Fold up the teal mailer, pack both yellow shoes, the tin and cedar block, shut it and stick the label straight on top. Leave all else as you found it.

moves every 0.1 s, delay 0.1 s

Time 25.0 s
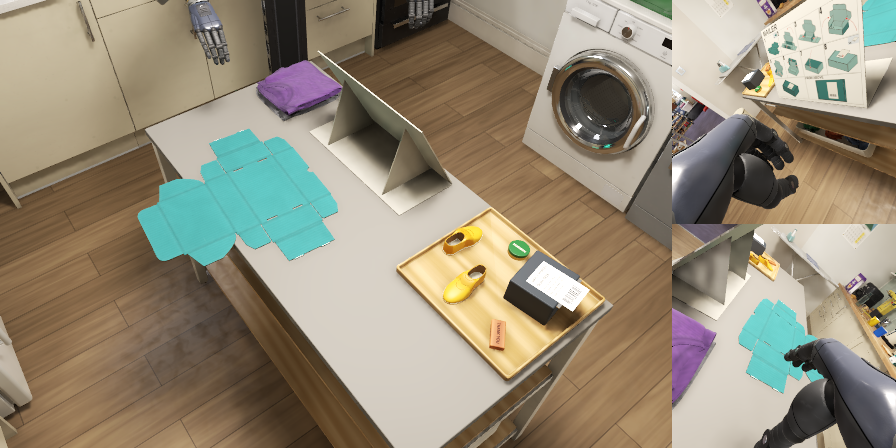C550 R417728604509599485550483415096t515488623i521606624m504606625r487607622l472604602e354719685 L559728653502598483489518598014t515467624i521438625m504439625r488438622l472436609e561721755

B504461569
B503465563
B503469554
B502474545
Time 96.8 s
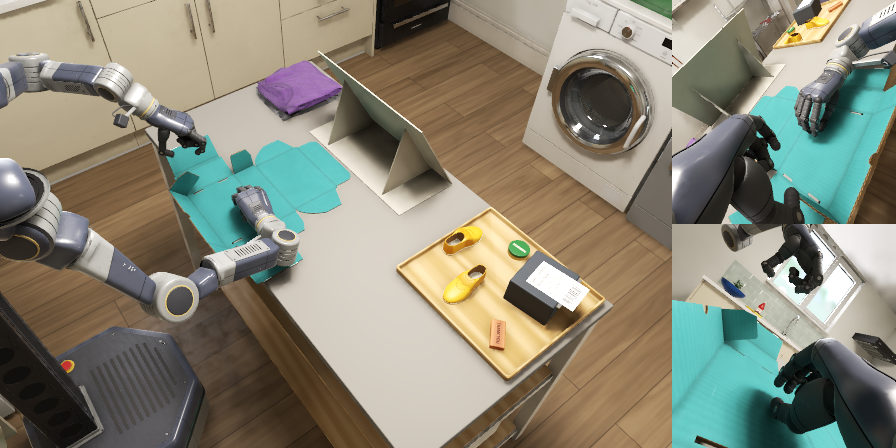C550 R436771495463570561463429560012t515534623i521562626m504562626r488562622l472564609e417732399 L405737507506599491400506495038t517488614i515414617m506457586r490462572l479462562e308704548

Lt497520505i505488504m499446531r498437544l491446542
Lt500511501r499446520l491435520
Lt500505499i501498499m500481500r500472503l495457500
Rt499474504 Lm500490500r500487498l500481494
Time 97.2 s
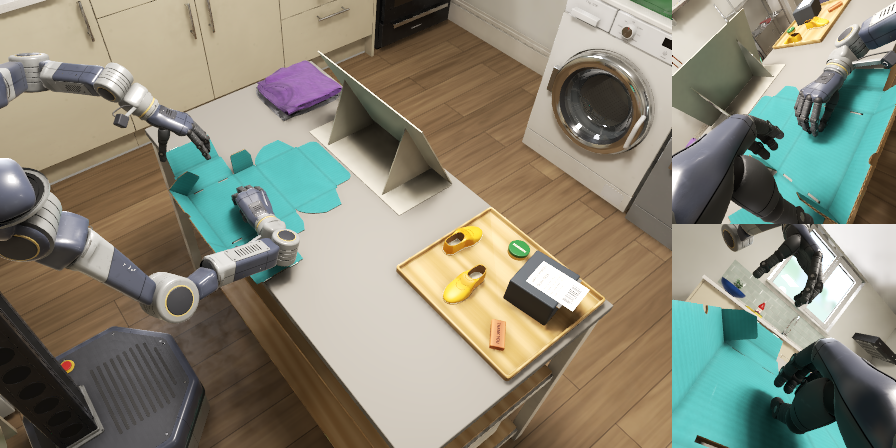C550 R436771495463570561463429560012t515534623i521562626m504562626r488562622l472564609e417732399 L405738507506599491400506495096t516511623i520398625m504402625r488402623l471407608e308704548

Ll501493496
L499500499500499500500t500497501i500505501m500504500r500500499l501501501
L497500491501490504500t500488502i500516502m500511500r500510499l501510505
L494500481502480509500t500489501m500511499r500511500
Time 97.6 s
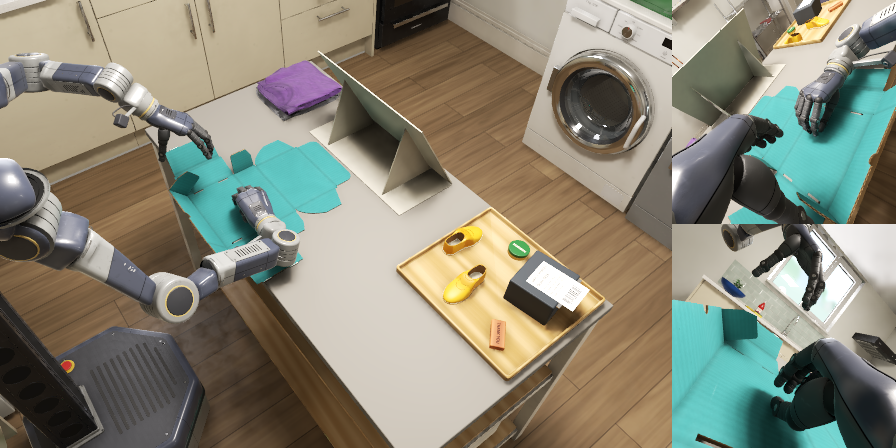C550 R437771494463570561463429560011t515536624i521562626m504562626r488562622l472564609e417732399 L405738506505599491400505493096t515511623i521398624m504397625r488396622l472399604e311704548

L493499476503474511500t500488500i500506500m500511500r500511500l500507503
L494500476504474511500t499498500i500503500m500505500r500505500
Rt499472502 L499512479503481508500t500496500m500504501r500504500e545500487
L505528483502490504500t500496500i500503500m500501500e526507487
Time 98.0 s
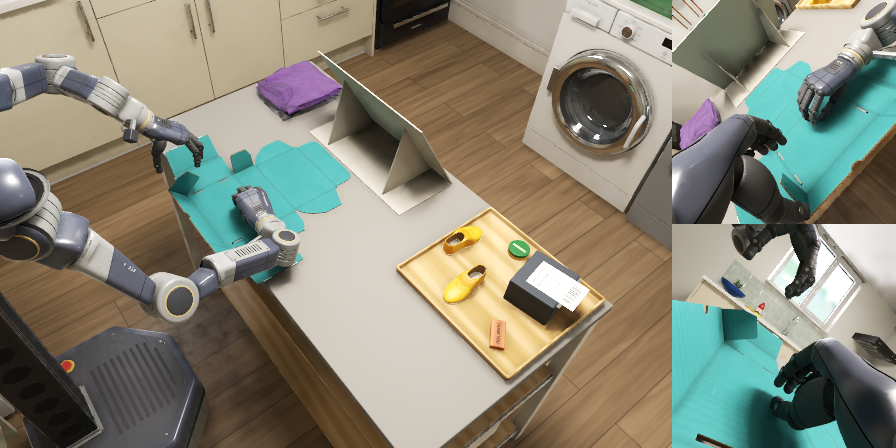C550 R437771494463570561463429560011t515536624i521562626m504562626r488562622l472564609e417732399 L402738496493600495409491459075t515499625i521409625m504409625r488408622l472408608e331704544

Rt499471502 L506537489t500499500i500501500m500501500e509514489
L504539493t500498500i500501500m500502500e499516492
Rt499471503 L502538497t499500500i500499500m500501500e494515494
Rt499471503 L502537500t500499500e491513495
